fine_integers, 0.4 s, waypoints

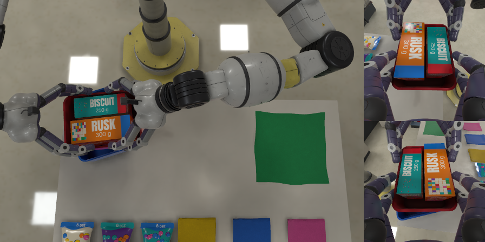R 713 -62 233, -20 71 -67, 96 27 0, 169, tips 29 -97 235, 29 97 234, -29 104 233, -29 -104 233. L 681 55 232, 20 -70 -69, -96 -27 0, 169, tips 29 97 235, 29 -97 234, -29 -104 233, -29 104 233. Camera 820 303 1129, -18 -3 -98, -17 99 0
71337,-6154,23312,-14514,-19115,-6426,16851,2947,-9728,23457,2948,9684,23426,-2948,10423,23288,-2948,-10404,23300,68110,5500,23222,20041,-15161,8663,16860,2943,9714,23475,2948,-9706,23413,-2948,-10391,23308,-2948,10435,23286

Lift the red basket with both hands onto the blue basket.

71862,-11727,23398,-14383,-19299,-6258,16856,2947,-9799,23405,2948,9689,23419,-2948,4365,23490,-2948,-4459,23499,68296,120,23331,20193,-14963,8778,16835,2943,9756,23438,2948,-9671,23419,-2948,-4647,23506,-2948,4375,23490
